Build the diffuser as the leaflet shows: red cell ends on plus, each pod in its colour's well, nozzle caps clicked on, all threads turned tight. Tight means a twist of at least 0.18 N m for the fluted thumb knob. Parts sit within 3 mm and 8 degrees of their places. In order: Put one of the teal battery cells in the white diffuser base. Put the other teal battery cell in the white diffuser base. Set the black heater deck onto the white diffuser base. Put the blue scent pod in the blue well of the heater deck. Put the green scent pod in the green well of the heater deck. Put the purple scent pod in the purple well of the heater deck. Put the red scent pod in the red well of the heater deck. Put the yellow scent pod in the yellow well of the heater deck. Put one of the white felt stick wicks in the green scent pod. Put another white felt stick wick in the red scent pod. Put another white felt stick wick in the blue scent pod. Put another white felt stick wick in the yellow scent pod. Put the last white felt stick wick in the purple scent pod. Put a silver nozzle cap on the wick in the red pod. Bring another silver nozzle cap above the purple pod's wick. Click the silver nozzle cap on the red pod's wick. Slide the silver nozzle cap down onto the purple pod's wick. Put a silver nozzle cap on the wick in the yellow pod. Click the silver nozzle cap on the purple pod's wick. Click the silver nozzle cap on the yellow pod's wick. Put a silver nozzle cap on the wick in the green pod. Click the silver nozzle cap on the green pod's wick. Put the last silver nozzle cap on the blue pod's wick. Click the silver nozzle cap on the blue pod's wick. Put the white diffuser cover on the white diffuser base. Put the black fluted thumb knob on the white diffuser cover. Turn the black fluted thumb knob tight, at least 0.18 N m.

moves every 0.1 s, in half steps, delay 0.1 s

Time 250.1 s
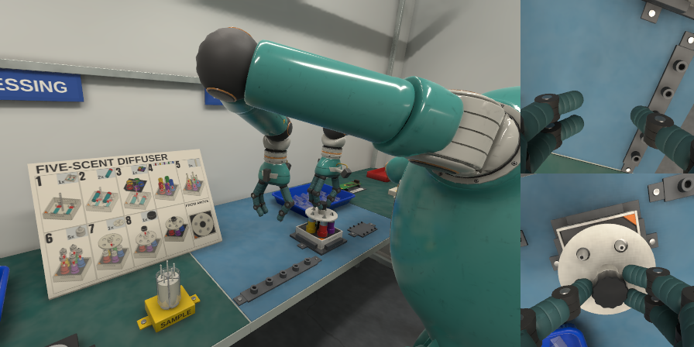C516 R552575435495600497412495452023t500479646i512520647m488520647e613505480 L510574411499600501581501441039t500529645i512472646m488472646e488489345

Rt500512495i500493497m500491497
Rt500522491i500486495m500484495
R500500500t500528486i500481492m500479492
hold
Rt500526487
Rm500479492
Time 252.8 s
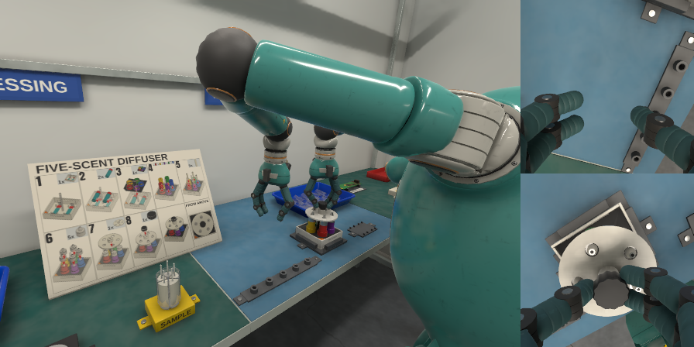C516 R551576435505600500600495497019t500482645i512518646m488519646e608503476 L510574411499600501581501441039t500529645i512472646m488472646e488489345

R502502501500610500500e507492504
R502502501500610500500
R502500501501608498500
R503502499501608498500
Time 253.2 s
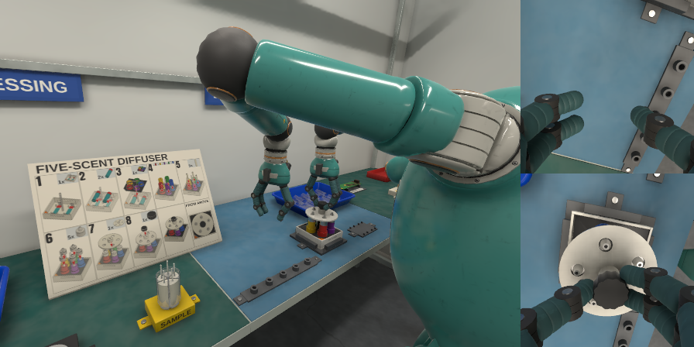C516 R551576435504600496565494424019t500482645i512518646m488519646e610501477 L510574411499600501581501441039t500529645i512472646m488472646e488489345

R503502499500610500500
R501502498500610500500
R501502498500608500500
R501502498500610500500
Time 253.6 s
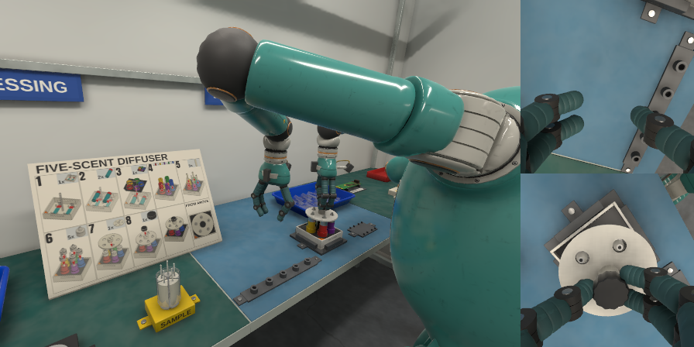C516 R551576435500600494487494401019t500482645i512518646m488519646e612500479 L510574411499600501581501441039t500529645i512472646m488472646e488489345

R501502498500602500500e502482501
R499502497500562500500
R498502499500522500500
hold
